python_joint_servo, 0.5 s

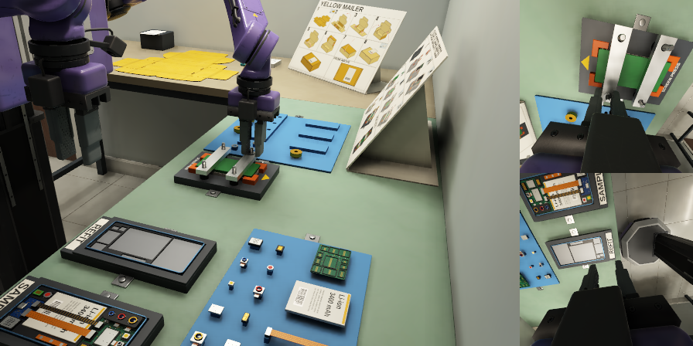R joints 146 71 42 131 74 102 -70, 380 -268 156, 0 0 -100, -100 0 0, 33. L joints 115 15 49 88 -41 -71 -14, 524 67 49, 0 0 -100, -100 0 0, 19. Torso joints 697. Base. Camera 785 -702 411, -27 85 -46, 95 32 4
right.servo_j([2.547, 1.235, 0.732, 2.286, 1.299, 1.774, -1.213])
right.gripper.move(0.033)
left.servo_j([2.010, 0.263, 0.856, 1.541, -0.719, -1.236, -0.251])
left.gripper.move(0.019)
torso.move(0.697)
base.move(0.000, 0.000, 0.000)

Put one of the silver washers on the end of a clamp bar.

right.servo_j([2.546, 1.234, 0.732, 2.284, 1.299, 1.773, -1.214])
left.servo_j([2.008, 0.267, 0.851, 1.544, -0.724, -1.230, -0.256])
